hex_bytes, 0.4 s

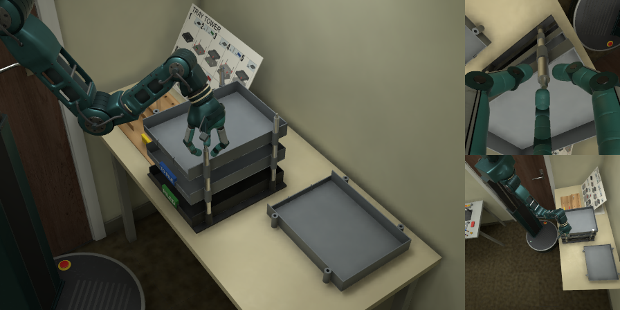R -68 1060 1155, -3 100 1, -85 -3 52, 27, tips 0 -22 153, 19 11 153, -19 11 153. Base. Camera 1363, 0 68 73, 100 0 0

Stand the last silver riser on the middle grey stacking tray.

5C7A8A6A385D87D55BCEE800800800800800800800800800800800800
